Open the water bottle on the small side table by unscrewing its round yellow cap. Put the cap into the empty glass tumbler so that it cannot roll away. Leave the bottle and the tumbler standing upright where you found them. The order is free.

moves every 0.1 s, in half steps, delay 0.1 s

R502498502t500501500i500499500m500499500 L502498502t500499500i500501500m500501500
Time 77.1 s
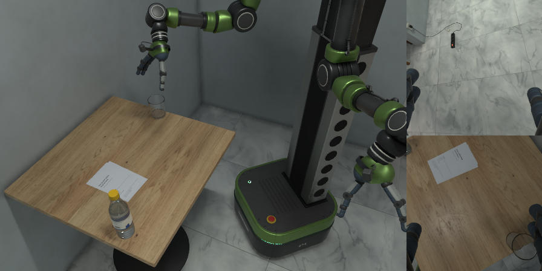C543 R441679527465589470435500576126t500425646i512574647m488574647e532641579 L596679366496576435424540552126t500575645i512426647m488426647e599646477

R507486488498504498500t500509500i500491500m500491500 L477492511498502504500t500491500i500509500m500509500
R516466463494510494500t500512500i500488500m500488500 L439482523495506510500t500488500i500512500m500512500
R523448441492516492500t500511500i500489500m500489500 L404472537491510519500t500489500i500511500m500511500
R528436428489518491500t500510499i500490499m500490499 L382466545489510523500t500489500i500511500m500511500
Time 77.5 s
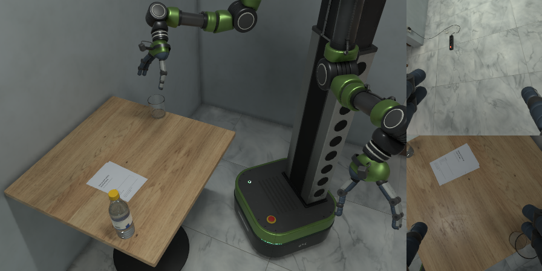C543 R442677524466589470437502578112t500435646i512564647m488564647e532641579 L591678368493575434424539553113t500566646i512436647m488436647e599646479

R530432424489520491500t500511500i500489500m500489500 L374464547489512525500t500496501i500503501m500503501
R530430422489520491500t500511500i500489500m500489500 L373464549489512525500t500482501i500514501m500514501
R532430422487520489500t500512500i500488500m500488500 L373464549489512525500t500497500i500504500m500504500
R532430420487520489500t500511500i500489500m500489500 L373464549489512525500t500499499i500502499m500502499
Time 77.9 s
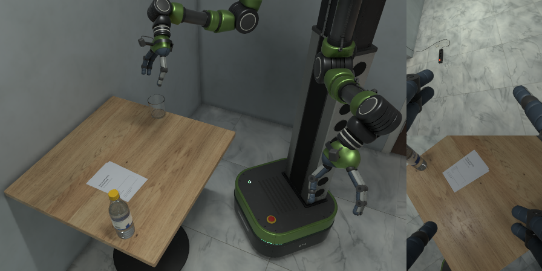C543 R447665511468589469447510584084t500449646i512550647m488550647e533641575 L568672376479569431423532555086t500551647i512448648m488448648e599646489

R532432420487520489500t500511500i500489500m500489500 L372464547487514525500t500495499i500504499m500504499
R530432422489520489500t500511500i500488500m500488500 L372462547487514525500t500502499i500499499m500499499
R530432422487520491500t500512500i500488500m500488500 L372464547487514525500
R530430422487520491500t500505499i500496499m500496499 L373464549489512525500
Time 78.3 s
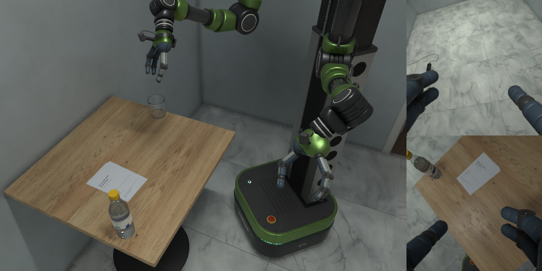C543 R451656500469590468457517588061t500460646i512538647m488538647e532640572 L550667382468562429423527558086t500552646i512448647m488448647e600646493

R532430422487520491500t500518496i500486498m500486498 L373464549489512525500t500502500
R532430422487520489500t500503500i500498500m500498500 L372464547489512525500
R532430420487520489500t500516497i500487498m500487498 L370464547487514525500
R532430420489520489500t500495502i500502501m500502501 L370464547487514525500
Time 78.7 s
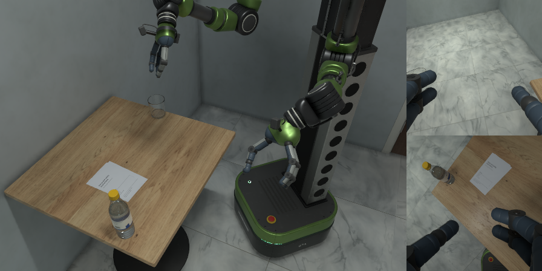C543 R455645487471589465468525591040t500472644i512529646m488529646e531639567 L530661389456553428424520561092t500555646i512447646m488447646e604646495

R532432422489520491500 L370464547487514525500
R532430422489520491500 L370464547489514525500
R532432422487520491500 L370464547489514525500
R532430422487520489500t500499500 L370464547489514525500
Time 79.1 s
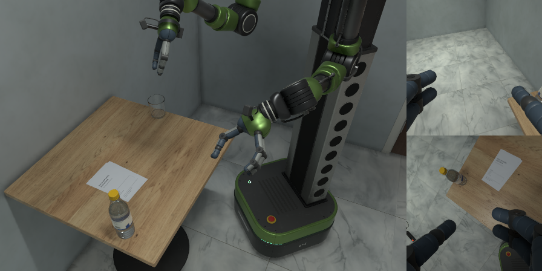C543 R461634473472589463481532593045t500468646i512530647m488530647e529635558 L507655397444541428426514566092t500555646i512447646m488447646e605646491

R532430422487520489500 L370466547489512525500
R532430422487520489500 L370464547489512525500
R530430422487520491500 L370464547487512525500
R530430422489520491500 L370464547487514525500
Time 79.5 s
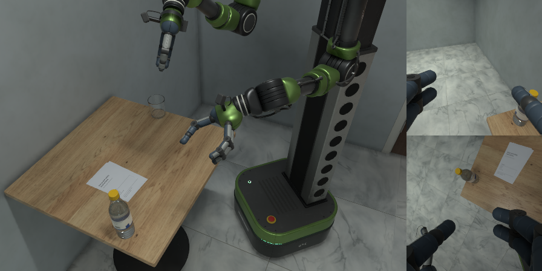C543 R465623460473588461493539592045t500468646i512530647m488530647e527631550 L486650404435529430429509570092t500555646i512447646m488447646e601646485

R530430424489520491500 L370464547487514525500
R532430422489520491500 L370464547489514525500
R532430422487520489500 L370464547489514525500
R532430422487522489500 L370464547489512525500
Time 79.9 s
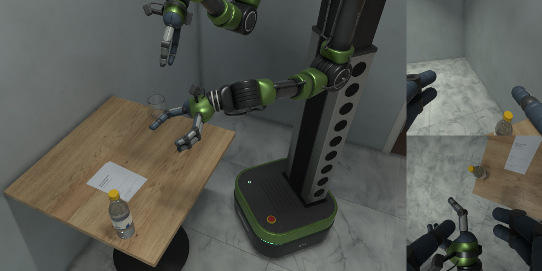C543 R469614449474587459504543590045t500468646i512530647m488530647e526627543 L468645410428518433432505573092t500555646i512446646m488446646e594646480

R532430424487522491500 L371464549489512525500
R532430424489520491500 L371464549489512523500
R527442440490516493500 L396470540491510519500
R518462463 L435480526
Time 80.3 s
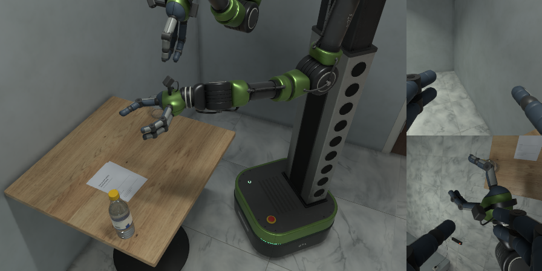C543 R474602435474586457518548586045t500468646i512530647m488530647e527619530 L445639417422503437437500578092t500555646i512446646m488446646e579644474

L471488514496504506500
hold
hold
hold
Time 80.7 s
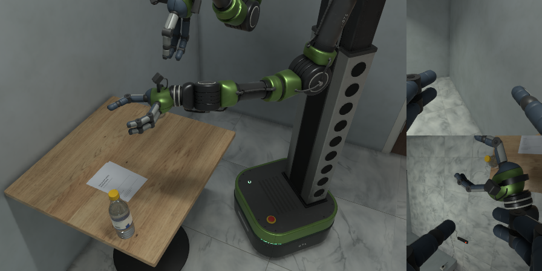C543 R475600433474586456520550584045t500468646i512530647m488530647e527618529 L441637419421500438438500579092t500555646i512446646m488446646e576643473

R502498504500500500500
hold
hold
L502498506
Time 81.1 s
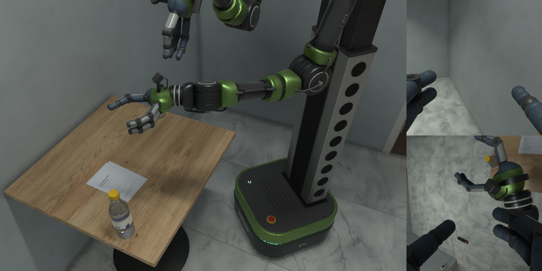C543 R475600433474586456520550585045t500468646i512530647m488530647e527618529 L441637419421500438438500579092t500555646i512446646m488446646e576643473

hold
hold
hold
hold
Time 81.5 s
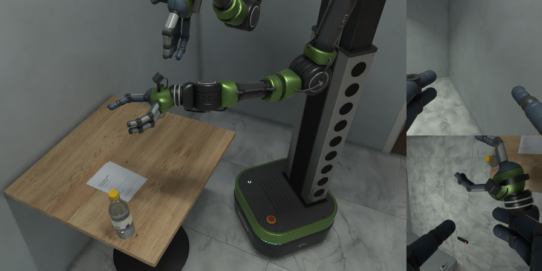C543 R475600433474586456520549585045t500468646i512530647m488530647e527618529 L441637419421500438438500579092t500555646i512446646m488446646e576643473

hold
R500500502 L502500502
R502506502e498506498 L502506502e496508498
R502516504e498516498 L502514504e496518498
R502526504e498528498 L502526504e496530498
R502536504e498538498 L502536504e496540498
